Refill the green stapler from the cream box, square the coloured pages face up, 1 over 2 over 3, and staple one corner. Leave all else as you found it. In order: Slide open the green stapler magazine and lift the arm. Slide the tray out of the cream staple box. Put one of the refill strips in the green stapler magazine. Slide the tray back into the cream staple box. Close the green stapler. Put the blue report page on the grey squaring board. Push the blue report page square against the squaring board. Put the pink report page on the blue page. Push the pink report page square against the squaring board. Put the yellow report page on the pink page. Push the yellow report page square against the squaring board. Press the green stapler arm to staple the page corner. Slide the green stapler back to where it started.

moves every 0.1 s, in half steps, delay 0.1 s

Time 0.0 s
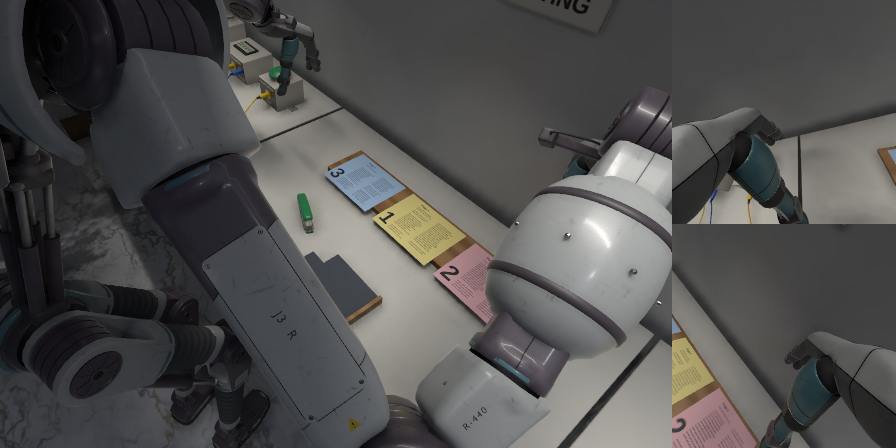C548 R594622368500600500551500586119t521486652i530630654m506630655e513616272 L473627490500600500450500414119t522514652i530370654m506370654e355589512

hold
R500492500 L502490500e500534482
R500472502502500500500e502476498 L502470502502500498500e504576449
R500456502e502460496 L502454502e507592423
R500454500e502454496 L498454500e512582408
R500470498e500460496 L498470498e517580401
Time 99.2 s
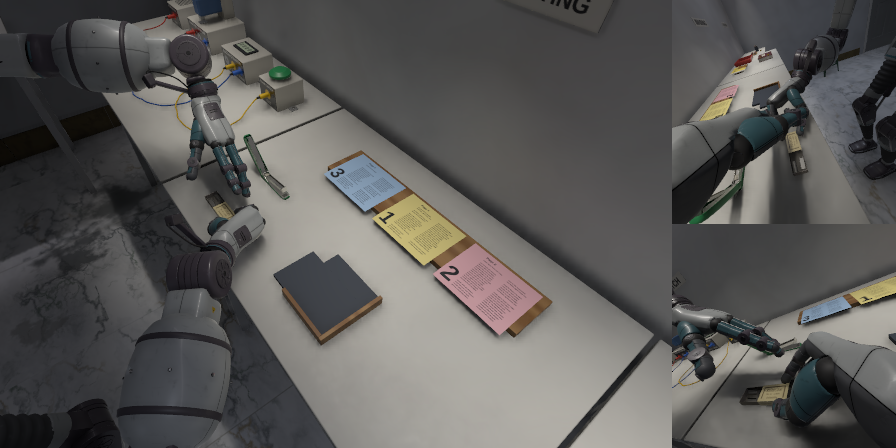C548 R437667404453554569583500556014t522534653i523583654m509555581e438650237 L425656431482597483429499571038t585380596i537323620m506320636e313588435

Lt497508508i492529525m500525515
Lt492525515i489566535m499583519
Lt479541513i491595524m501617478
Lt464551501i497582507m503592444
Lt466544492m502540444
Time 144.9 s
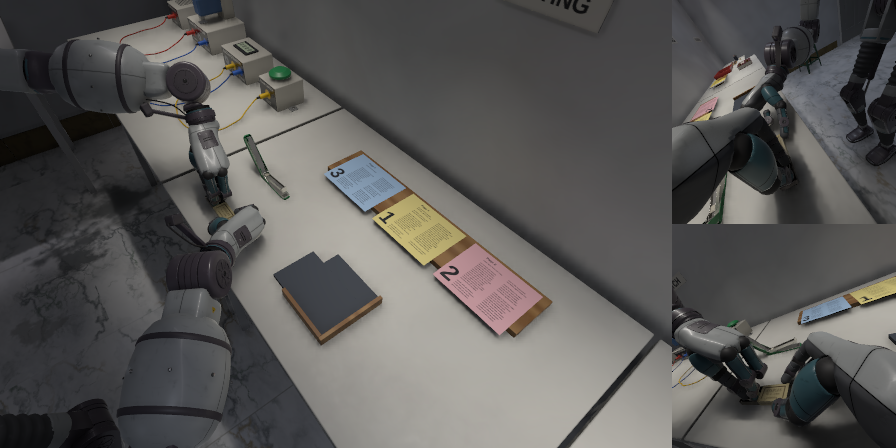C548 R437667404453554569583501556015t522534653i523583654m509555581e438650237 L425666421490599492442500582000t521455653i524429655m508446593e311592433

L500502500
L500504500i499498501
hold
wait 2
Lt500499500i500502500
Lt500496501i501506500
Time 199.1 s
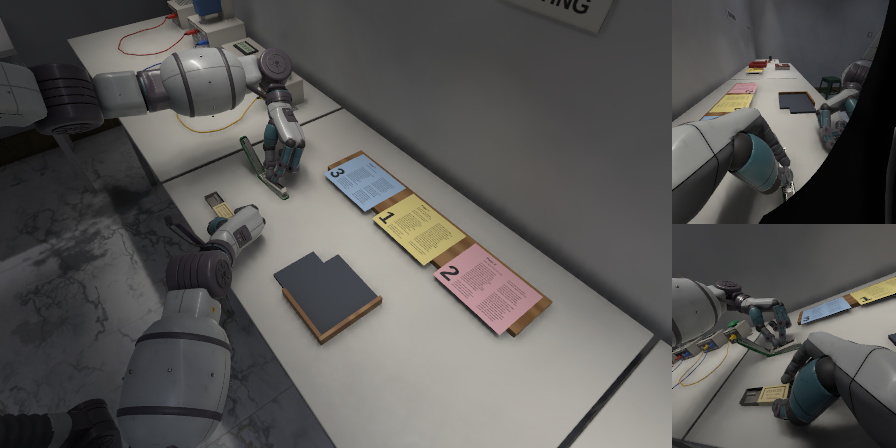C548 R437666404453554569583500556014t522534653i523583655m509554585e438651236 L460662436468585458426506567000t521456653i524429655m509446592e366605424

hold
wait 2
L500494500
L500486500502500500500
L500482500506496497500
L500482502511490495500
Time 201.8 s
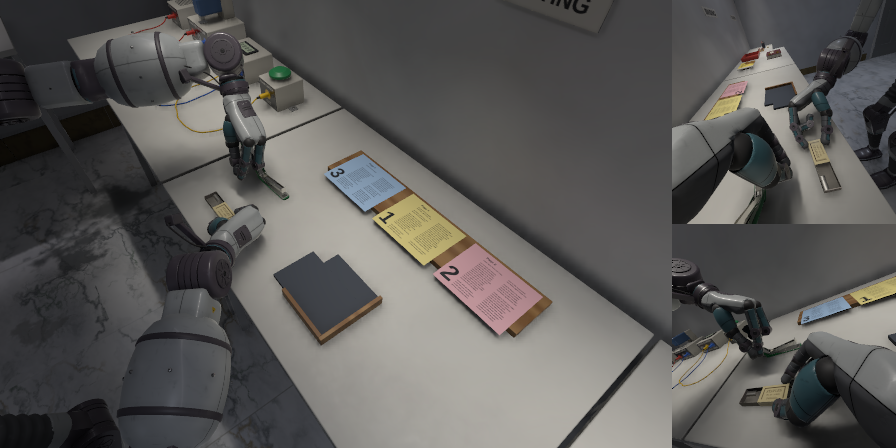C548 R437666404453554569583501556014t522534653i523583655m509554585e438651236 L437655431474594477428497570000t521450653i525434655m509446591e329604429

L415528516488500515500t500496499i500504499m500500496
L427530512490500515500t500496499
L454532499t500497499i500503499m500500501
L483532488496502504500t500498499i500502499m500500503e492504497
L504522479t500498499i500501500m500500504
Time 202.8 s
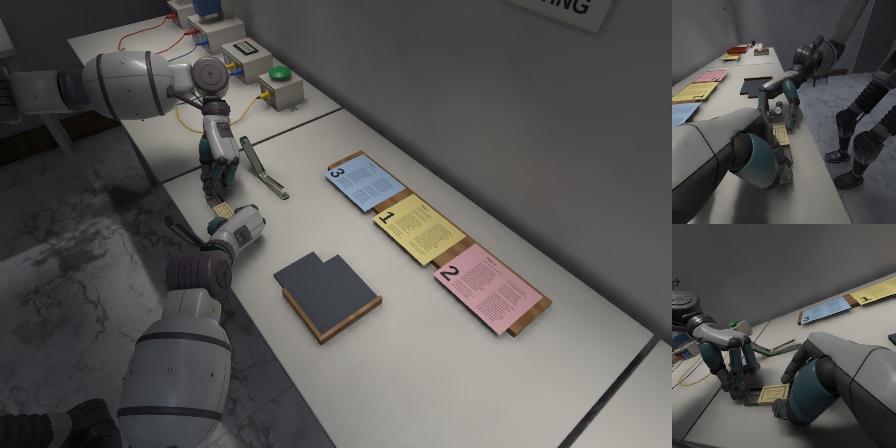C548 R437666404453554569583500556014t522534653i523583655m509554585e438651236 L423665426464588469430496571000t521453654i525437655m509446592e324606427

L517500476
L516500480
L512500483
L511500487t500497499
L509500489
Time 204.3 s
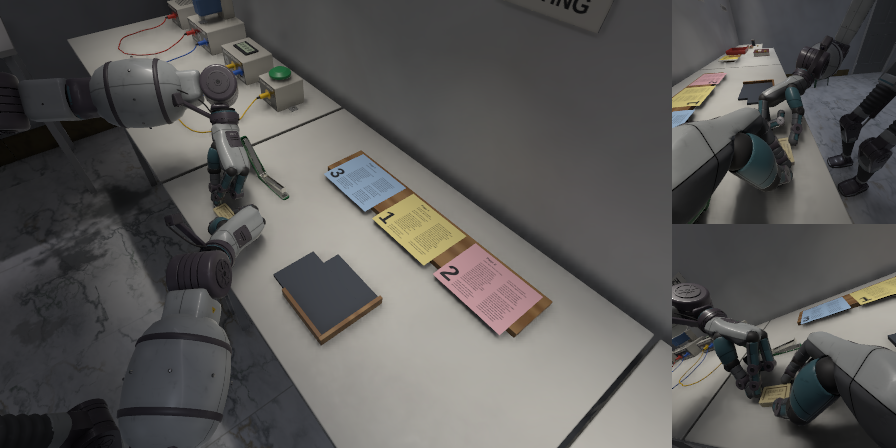C548 R437666404453554569583501556013t521535653i523582654m509555583e438651236 L428665419464588470430496571000t521453654i526437655m509446590e327608426

Rm500500498 Lt500495498i500499500
Lt500496498i500499500m500500499
Lt500497499i500497501m500500499
Lt500496499
Li500497500
Rt500505499i500495499 Lt500495499i500499500m500500498
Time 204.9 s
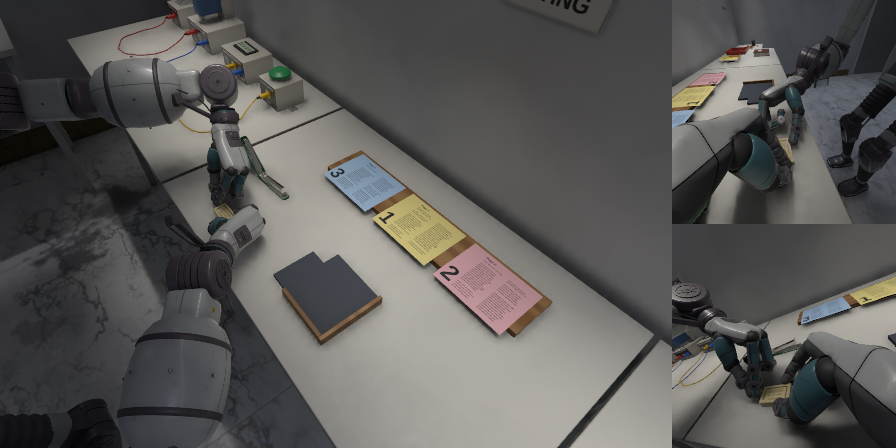C548 R437666404453554569583501556013t521535653i523582654m509555581e438651236 L428665419464588470430496571000t520453653i526437655m509446590e327608426

Rt500502500i500498500 L494496505m500500497
Rt500499500i501500500 L489486513
Ri500501500 L486480522498494500500m500500498
Rt500499500 L485478528496484500500
Ri500501500 L485484532492476501500
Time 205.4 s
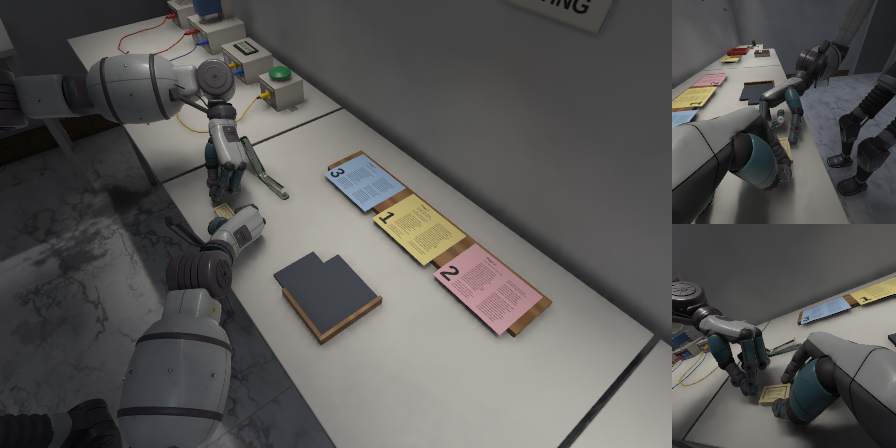C548 R437666404453554569583501556016t521533653i523584654m509555581e438651236 L426662422465588468428496569000t520451653i526434655m509446586e323606427

Rt500498500i500502500 L486486536490468501500
Rt500493500i499506500m500500502 L488488536490464501500
Rt500493500i499506500m500499506 L486490534490464501500
R502490498i499504500m500499509 L486490534490464501500t501497499e456486499
R504476496t500499500i500501500 L486490534488464501500e455484497
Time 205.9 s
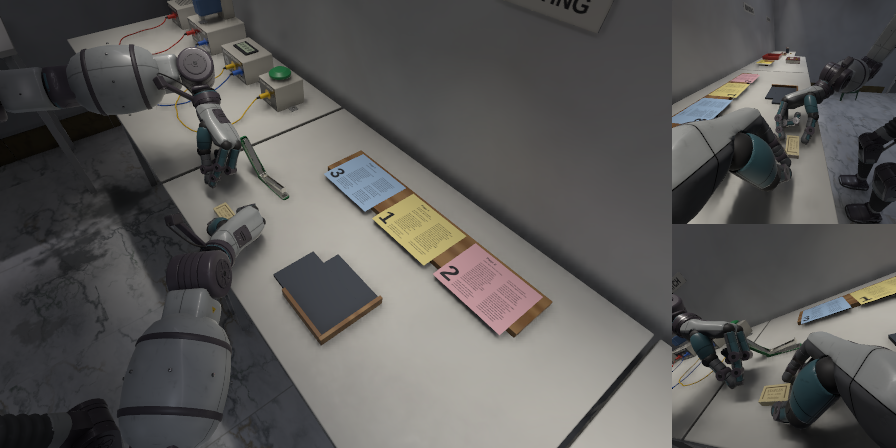C548 R437666404453554569583501556025t521527653i522590654m509554585e438651236 L423658430476584452411500545000t520450653i526434655m509446586e313604426

R514466482m500500505 L486488536488464501500
R528466465 L486490534490464501500
R545470455m499500502 L486492534490464501500
R562472457 L485490532490464501500
R575484488500498502500e575468486 L483490532490464501500
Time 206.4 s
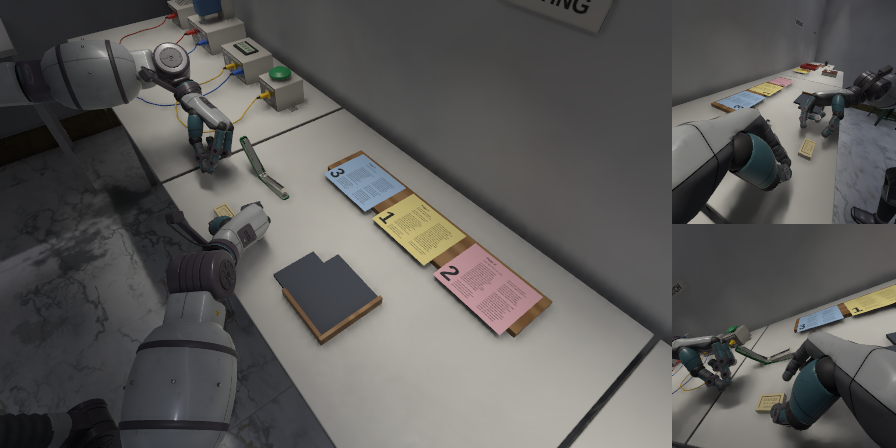C548 R444658396453555570583500556025t521526653i522590655m508554592e447646229 L420655438493578438401502514000t520450653i526434655m509446586e301600424

R582496529500496502500e585466525 L483490532490464501500
R589502556500496502500e584466551 L486490534490464501500
R590506562500496502500e579464558 L486490536490464499500
R589506560500496502500 L490492533488464499500
R587504559500496502500 L498494534488464499500
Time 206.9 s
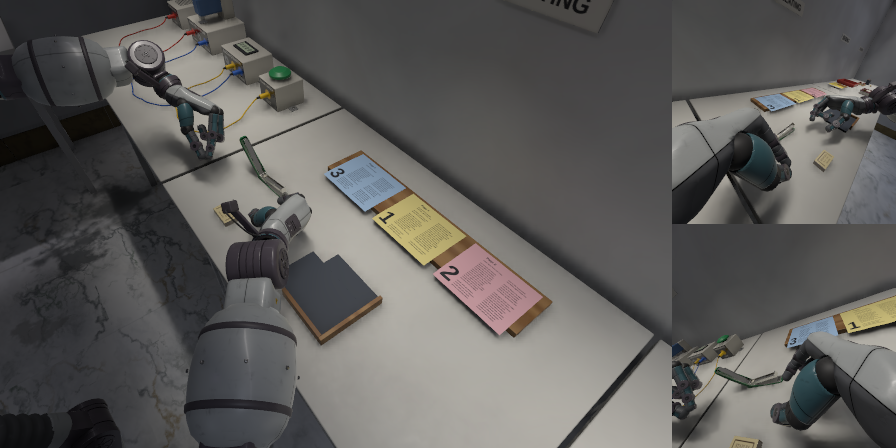C548 R466658406450553568581502559025t521526653i522590655m508554592e468637240 L417652447514572432402501481000t520450653i526434655m509446586e289596422

R563500541 L510494537488466497500
R530500519 L521498542489466493500
L529500541489464493500e497510490
L529498541489464493500e499510492
L529496541489464493500e501512492
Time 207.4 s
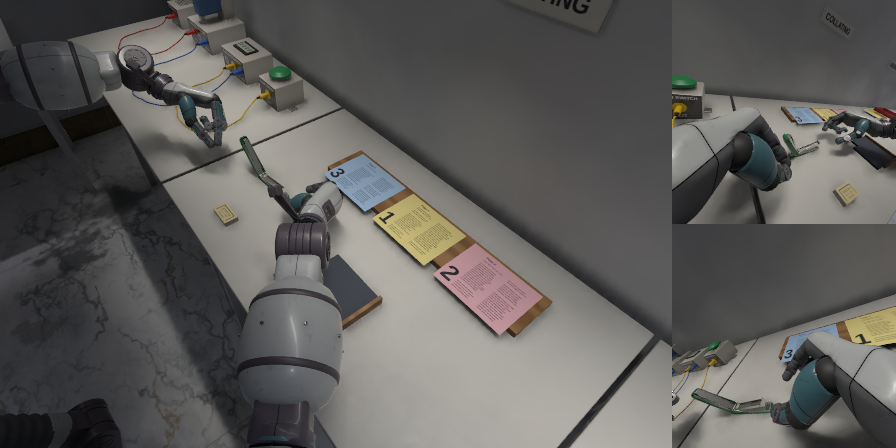C548 R477658413448553567580502560025t521526653i522590655m508554592e474632246 L423650457538564433413500451000t520450653i526434655m509446586e287598420

L531502541487466493500e501516492
L523502530491476495500
L511502513498488496500
hold
hold
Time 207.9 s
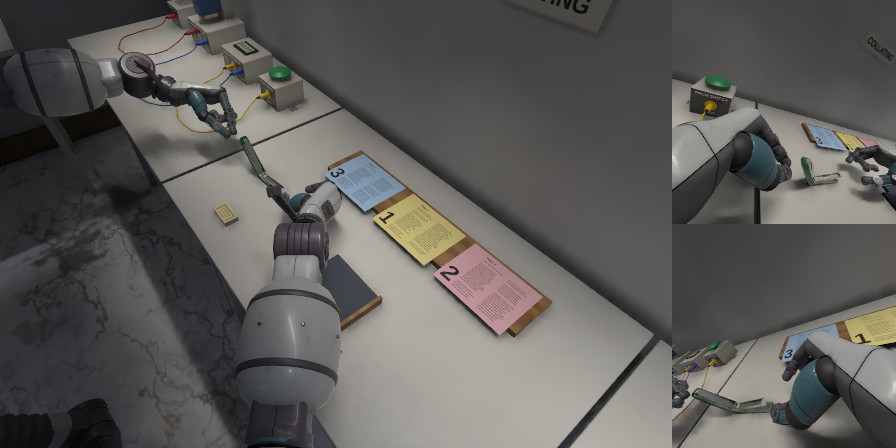C548 R476658413449553567580502560025t521526653i522590655m508554592e474633246 L429649465554557438425500434000t520450653i526434655m509446586e288600418

hold
hold
hold
hold
R487514510t500503500i499498500 L512512499
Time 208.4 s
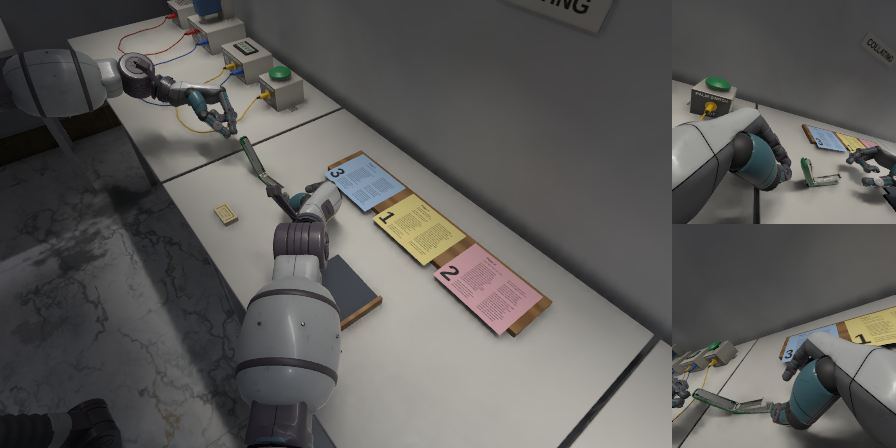C548 R476658413449553567580502560025t521526653i522590655m508554592e474633246 L429650465554557438425500434000t520450653i526434655m509446586e288600418

R476526521500502500500t500505500i500496500 L524524499
R471532527i500496500 L527530493
R475526527500502500500i500496500e471516525 L523524487
R479518525500502500500t501507499i501493499m500500499e477510525 L518524480
R478512523t500501500i500499500m500500501 L516522480
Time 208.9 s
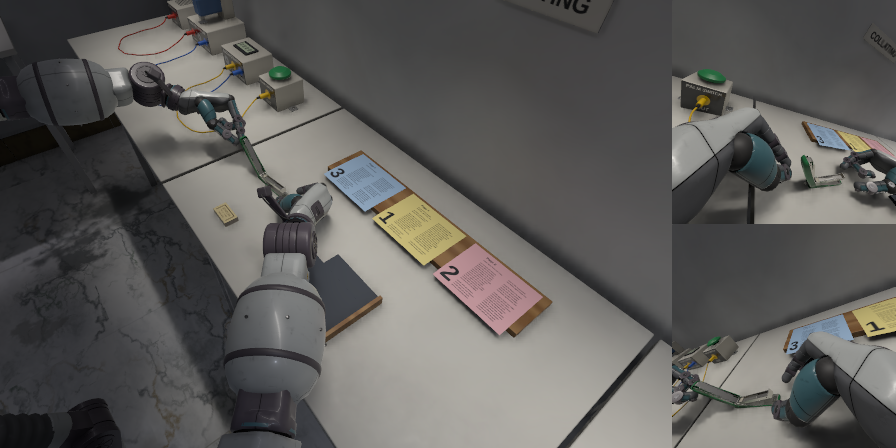C548 R470664419449553568581502559016t522532653i523585654m508554592e467637252 L434656463554557438424500435000t520450653i526434655m509446586e293605417

R480510520t500502500i500498500 L511516487
R482506520t499497500i499501500
R489502513
Ri500501500
hold
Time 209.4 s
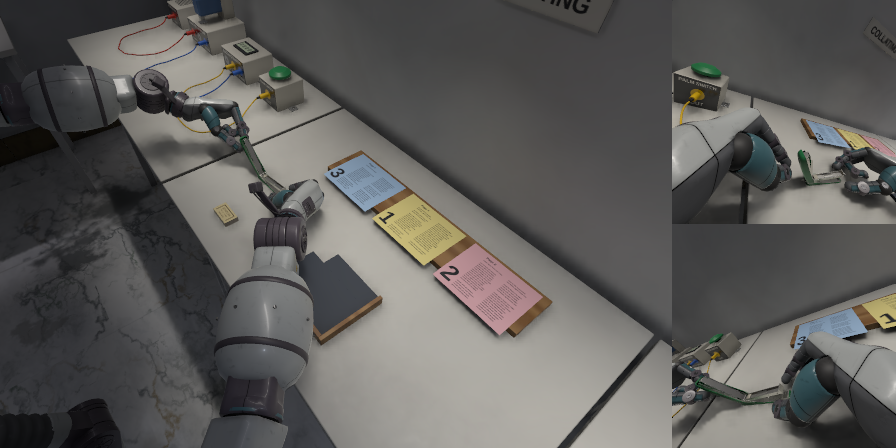C548 R467666423449553568581503558017t521532653i523584654m508554593e464639256 L436658461554557438425500434000t520450653i526434655m509446586e294607416

hold
Rt500504500i500498500 Li500502499
Rt500505500i500497500
R498500500t500505500i500497500
Rt500504500i500496500
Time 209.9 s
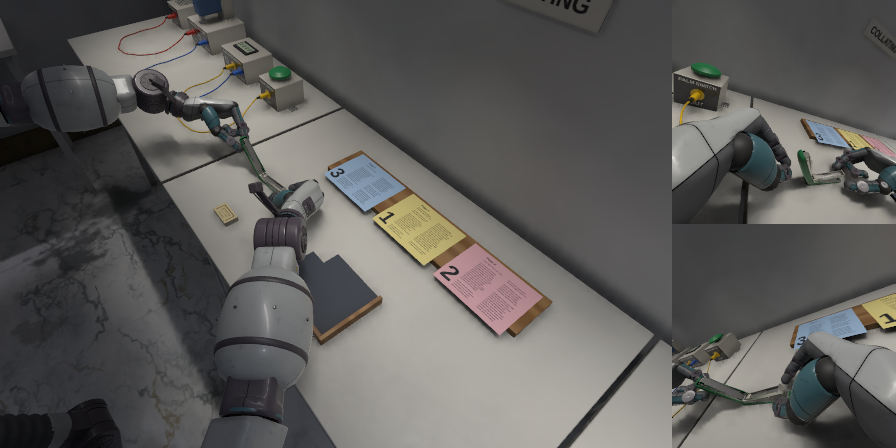C548 R467666423449553568581503558012t521536653i523582654m508554593e464639255 L436658461554557438425500434000t520450653i526434655m509446586e294607416

Rt500504500
Ri500496500
Rt500504500i500496500
Rt500504500
Rt500504500i501496500
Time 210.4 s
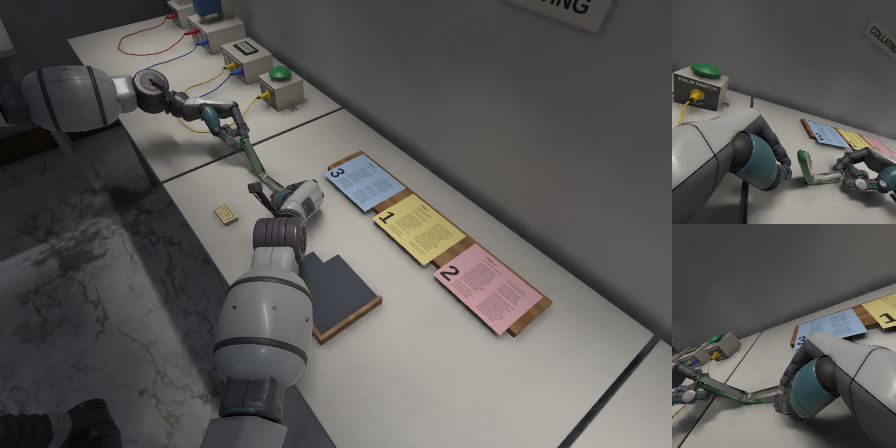C548 R466666423449553568581503558003t522541653i524577655m508554593e463639255 L436658461554557438425500434000t520450653i526434655m509446586e294607416

Rt500504500i501496500
Rt500504500i501496500
Rt500501499i500499499
Rt500504498i500496498m500500498
Rt501508497i501492497m501499496
hold
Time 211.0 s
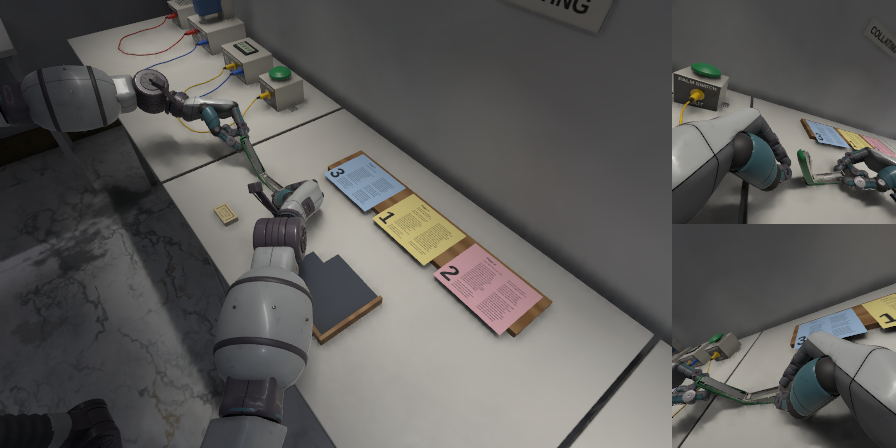C548 R466666423449553568581503558000t522544653i524574654m508554592e463639255 L436658461554557438425500434000t520450653i526434655m509446586e294607416

Rm500500496
Rm500500496
Rm500500496
Rm500500496
L504494496500500502500
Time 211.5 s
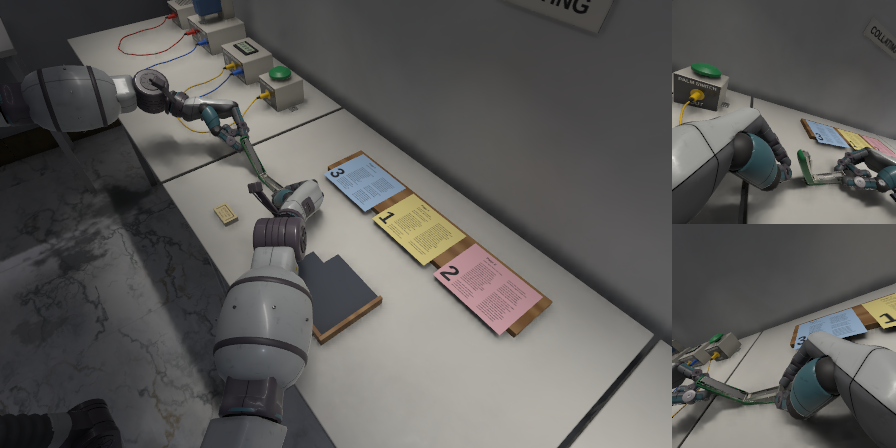C548 R466666423449553568581503558000t522544652i524574654m509553586e463639255 L436658461554557438425500434000t520450653i526434655m509446586e294607416

Rm500500496 L511482489502500504500
L516470482504500504500
Rm500501497 L518466478507500505500
L521466473507500505500
L527466469509500507500
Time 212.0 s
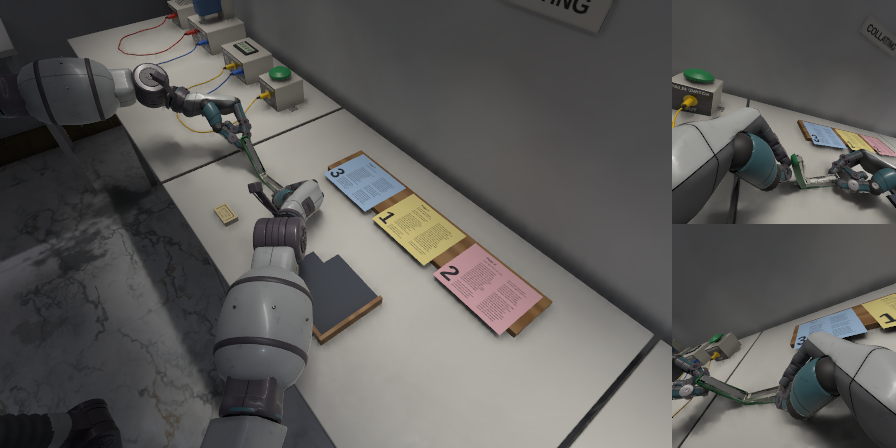C548 R466666423449553568581503558000t522544652i524574654m509554580e463639255 L439652457552561440425500434000t520450653i526434655m509446586e292600421

Rm500501498 L534470462509500509500
L537474458511500509500e510460531
L541482453511500509500
L541490451511500509500
L541500451511500509500
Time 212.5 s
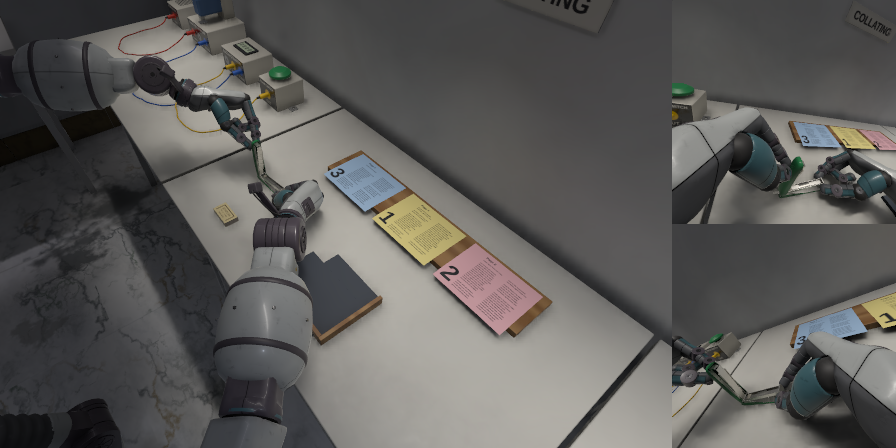C548 R466666423449553568581503558000t522545652i524574654m509555578e463640255 L448646446547570446425500434000t520450652i526434655m509446586e295592427

L539510455509500509500
L536514460509500509500
L530520466509500507500
L527522471509500505500
L519524476507500505500
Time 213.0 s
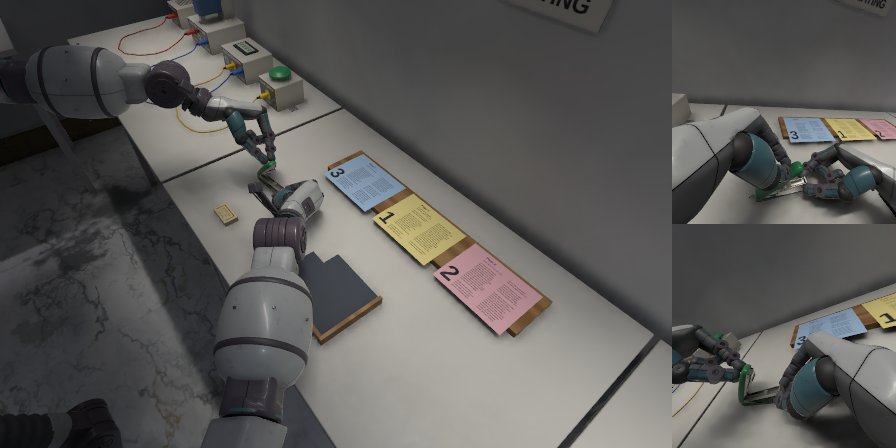C548 R466666423449553568581503558000t522545652i524574654m509555578e463640255 L457650436542577452425500434000t520450652i526434655m509446586e303599426

L516522480505500506500t501491497i501509497
L513520487505500506500t501492498i501507498m500500501
L509516489504500504500i501507498m500500502
L505512493
L503510494502500502500
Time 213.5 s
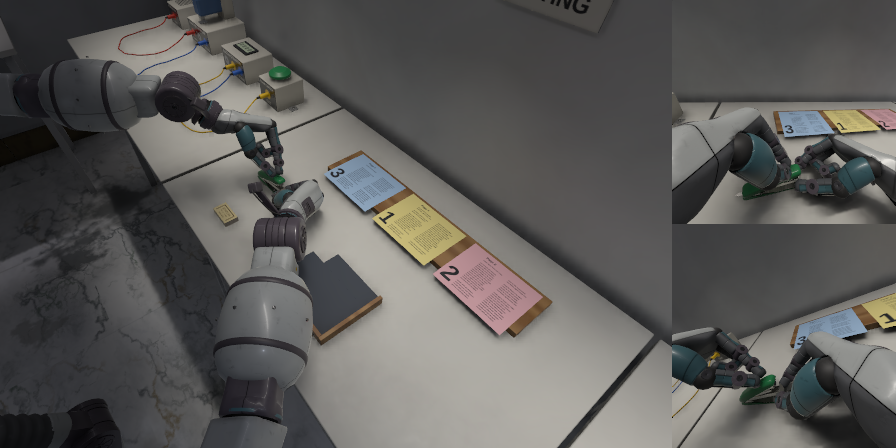C548 R467666423449553568581503558000t522545652i524574654m509555578e463640255 L461655432538581456425500434000t520449653i526434655m509446587e306603425

L506510495t501492499i500508498m500500501
L504508496t501495499i500505498m500500499
Lt501497499i500503499
Lt502495498i501504498m500500498
Li501505499
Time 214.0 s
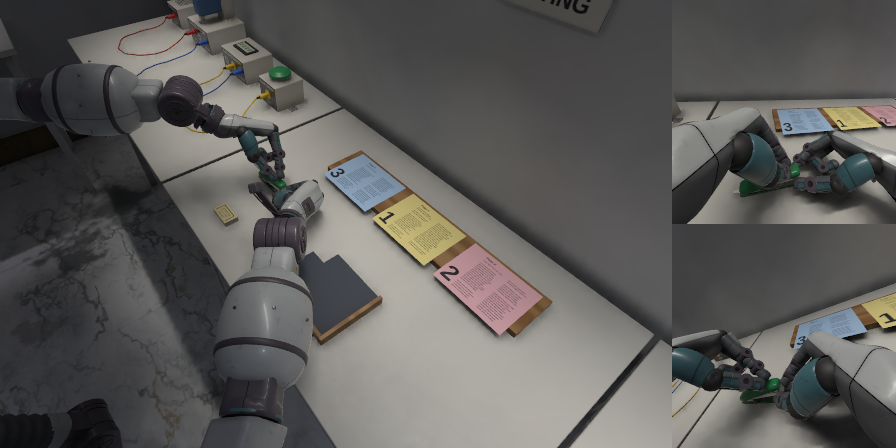C548 R467666423449553568581503558000t521545652i524574654m509555578e463640255 L461657431538582456425500434000t520449653i525434655m509446587e307604424

Lt501495499
Lt501496499i501505499
L502502500m500500499
Li500504498
hold
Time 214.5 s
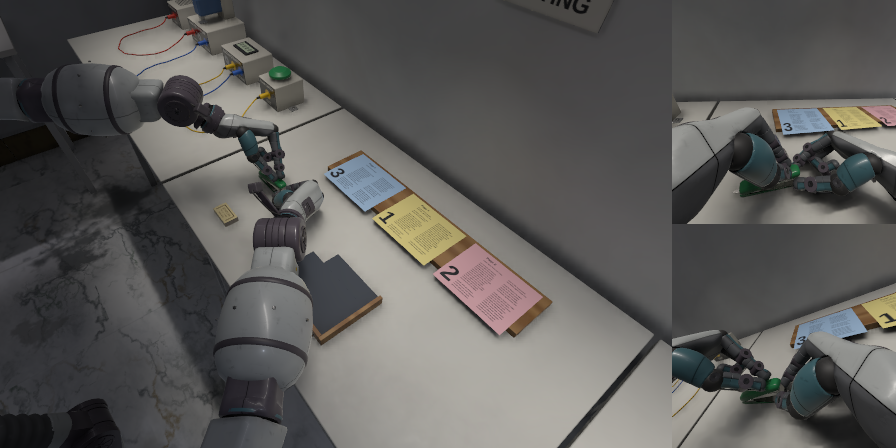C548 R467666423449553568581503558000t521545652i524574654m509555578e463640255 L462657431538582456425500434000t520450653i526435655m509446585e307604424

Li500502499
Lt501495498
Lt501495498
Li501500500
Lt501496498
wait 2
L500502500i500499500
hold
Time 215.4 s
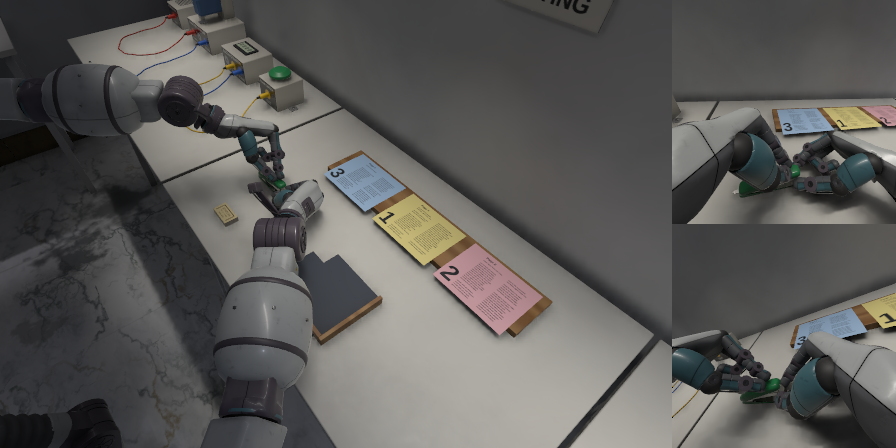C548 R466666423449553568581503558000t521545652i524574654m509555578e463640255 L462657431538582456425500434000t520452653i527437655m509446585e307604424

hold
Lt500496499i500498500
Li500498500
Lt500497498
hold
Lt500499499i500496501m500500501
Rt502505499i501495499 L500496500t500499499
Rt500501500i500499500 L498484502t500505500i500489502m500500503
Rt500499500i500501500 L497470506t500515500i499478503m500500505
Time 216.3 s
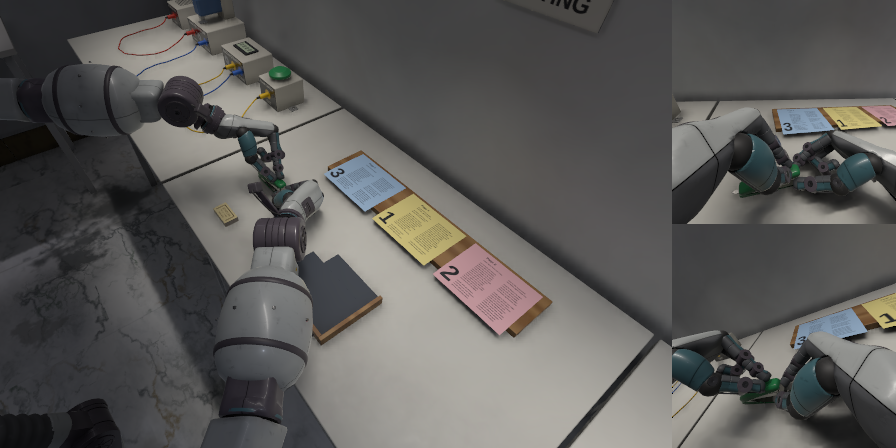C548 R466666423449553568581503558000t522544653i524574654m509555578e463640255 L461657431538582456425500434000t520453652i527437655m509446586e307604424

L495462507t500518500i498481500m500500506
Rt500499500i500501500 L495464507t500513500i497482499
Rt500499500 L495466507i497491498
R504498496t500496500i499504500 L495470507t501501501i498495499
R514494482t500491500i499508500m500499505 L498480502t501499501i499500499
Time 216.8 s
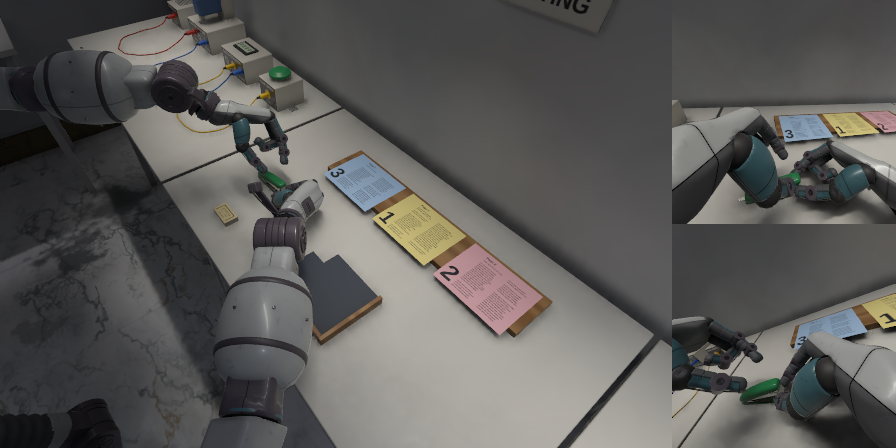C548 R466666423449553568581503558003t521542653i524576655m509555578e464640255 L460647433538582457425500434021t520471652i524414656m509446592e305600427

R525484469t500488500i498510500
R532470458i499507500m500500507
R535454454m500500508e541472455 Lt500499500i499501500
R541436449m500500508
R543428453500496498500m500500506 L506500499504500500500t500499500
